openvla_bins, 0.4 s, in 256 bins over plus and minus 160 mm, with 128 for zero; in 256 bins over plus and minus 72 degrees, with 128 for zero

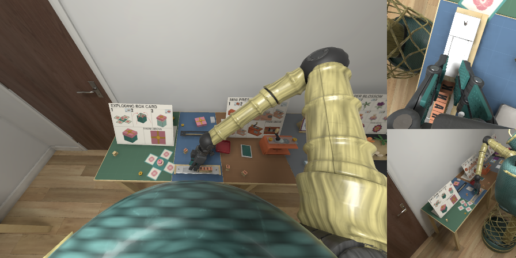R 0 224 782, -31 71 63, 1 -66 75, 21. Base. Camera 819, 0 -62 -78

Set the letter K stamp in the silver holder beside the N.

130 129 129 128 129 127 38 128 128 128
